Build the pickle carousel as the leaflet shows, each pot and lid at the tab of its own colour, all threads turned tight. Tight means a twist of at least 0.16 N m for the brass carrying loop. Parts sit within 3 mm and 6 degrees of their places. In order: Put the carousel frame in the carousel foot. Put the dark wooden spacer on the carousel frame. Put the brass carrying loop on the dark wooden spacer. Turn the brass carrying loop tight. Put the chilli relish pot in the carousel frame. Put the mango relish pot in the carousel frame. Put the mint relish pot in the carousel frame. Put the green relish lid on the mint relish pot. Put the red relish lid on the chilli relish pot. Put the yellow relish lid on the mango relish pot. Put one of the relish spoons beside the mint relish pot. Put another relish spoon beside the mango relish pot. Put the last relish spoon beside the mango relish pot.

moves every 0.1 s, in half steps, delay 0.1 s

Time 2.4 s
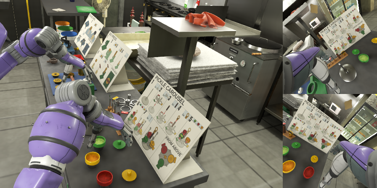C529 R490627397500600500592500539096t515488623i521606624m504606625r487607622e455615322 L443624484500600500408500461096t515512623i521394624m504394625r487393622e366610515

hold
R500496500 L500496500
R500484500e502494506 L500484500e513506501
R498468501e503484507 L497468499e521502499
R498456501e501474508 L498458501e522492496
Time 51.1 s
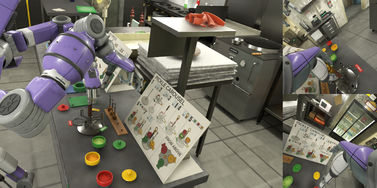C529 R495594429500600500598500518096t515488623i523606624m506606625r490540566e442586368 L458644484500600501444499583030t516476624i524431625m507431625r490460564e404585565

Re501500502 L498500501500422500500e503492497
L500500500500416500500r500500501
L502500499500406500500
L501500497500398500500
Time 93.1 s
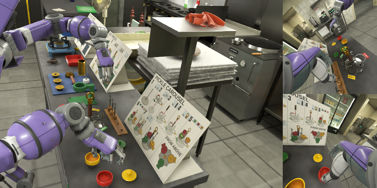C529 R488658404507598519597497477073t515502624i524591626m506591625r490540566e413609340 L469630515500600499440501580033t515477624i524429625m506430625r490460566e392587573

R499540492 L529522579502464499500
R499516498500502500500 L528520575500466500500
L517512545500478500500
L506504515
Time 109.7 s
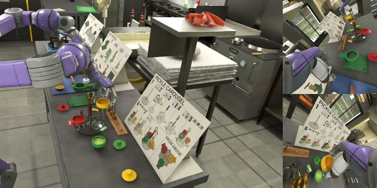C529 R475633475500597474599497486052t515513625i523580625m506580625r490543556e440576416 L428634572501600500408501538033t515477624i524430625m506430625r490460566e332589589

R507442593500494500500
R507444592501494497500
R505444592501494497500
R503452587500494500500
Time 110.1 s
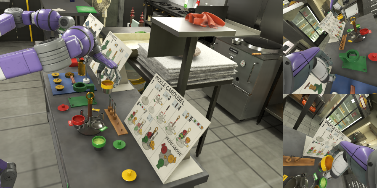C529 R476621495501597474599496490052t515513625i523580625m506580625r490543556e439571435 L428635572500600500407500538033t515477624i524430625m506430625r490460566e332589589

R492480565500494500500
R482516539501494497500
R472552511
R462582489500496500500
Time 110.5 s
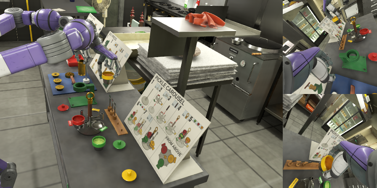C529 R473623504502597474600496494052t515513625i523580625m506580625r490543556e438572443 L428634572500600500408501538033t515477624i524430625m506430625r490460566e332589589

R456596480
R456596480500496500500
R456598478
R458598479501498502500
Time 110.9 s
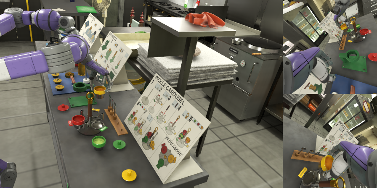C529 R463645500503596474600496497052t515513625i523580625m506580625r490543556e441581439 L428634572500600500408501538033t515477624i524430625m506430625r490460566e332589589

R472582487501498502500
R484570491
R492538496
R498512501
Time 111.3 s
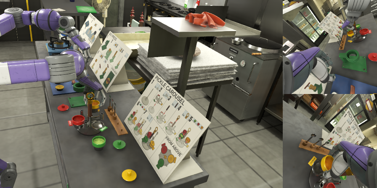C529 R459659497503597474600496498052t515513625i523580625m506580625r490543556e442588439 L428635572500600500407501538033t515477624i524430625m506430625r490460566e332589589

hold
hold
R500508500503500501500
R500516500505500502500
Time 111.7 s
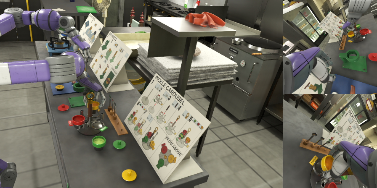C529 R459660498503597475600497498052t515513625i523580625m506580625r490543556e442589439 L428634572500600500407501538033t515477624i524430625m506430625r490460566e332589589

R500518500
R500518500
R501518502
R501518502
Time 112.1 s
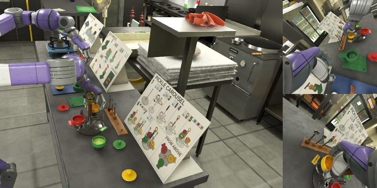C529 R459664498502597476600498498052t515513625i523580625m506580625r490543556e442591439 L428634572500600500407501538033t515477624i524430625m506430625r490460566e332589589

R500518500
R499518498
R500516500
R500516500
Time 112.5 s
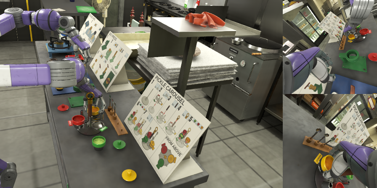C529 R459668498502597476600498498052t515513625i523580625m506580625r490543556e442593440 L428634572500600500408501538033t515477624i524430625m506430625r490460566e332589589

R500510500
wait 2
R500500500t499509499i500497500m500495499
Rt500503500i500499500m500498500
Rt500499500i500501500m500501500
Rt500499500i500501500m500501500
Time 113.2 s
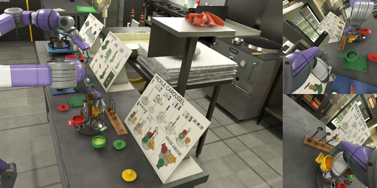C529 R459669498502597476600498498054t515512625i524581626m506581625r490543556e442594440 L428634572500600500407501538033t515477624i524430625m506430625r490460566e332589589

Rt500498500i500502500m500502500
Rt500498500i500503500m500502500
Rt500495500i500506500m500505500r500499502
Rt500494500i500506500m500506500r500499505
Rt500496500r500499505
Rr500499506
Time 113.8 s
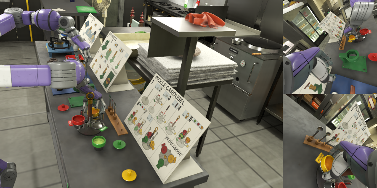C529 R459669498502597476600498498066t515506625i524587626m506587625r490542559e442594440 L428634572500600500407501538033t515477624i524430625m506430625r490460566e332589589

Rr500499505
Rr500499504
hold
Rr500500501
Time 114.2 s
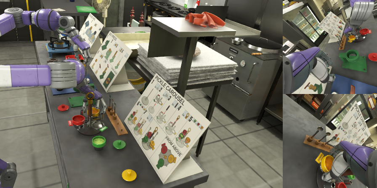C529 R459669498502597476600498498068t515505625i524588626m506588625r490540565e442594440 L428634572500600500407501538033t515477624i524430625m506430625r490460566e332589589

Rr500500501
R500496500t500498500i500503500m500503500
R500478500
R503454501t500498500i500502500
R515428507502500499500e498452488
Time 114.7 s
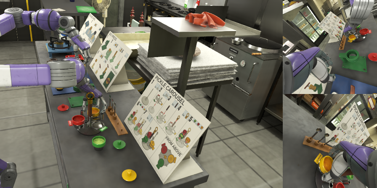C529 R459664498502597476600498498072t515504625i524591626m506591625r490540566e442592439 L428634572500600500408501538033t515477624i524430625m506430625r490460566e332589589

R530410512506498500500
R538402516508496499500
R539400518508496499500
R539402518507498502500
